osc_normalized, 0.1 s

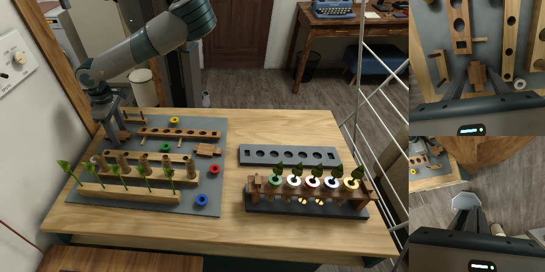R 373 -143 1259, 0 0 -100, 0 -100 0, 2. L 607 174 903, 0 1 -100, 92 39 0, 66. Base. Camera 998 744 1485, -62 -33 -71, -43 90 -5

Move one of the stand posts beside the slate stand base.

[0.000, 0.000, 0.000, 0.000, 0.000, 0.000, 0.91, 0.000, 0.000, 0.000, 0.000, 0.000, 0.000, 0.60, 0.000, 0.000, 0.000]
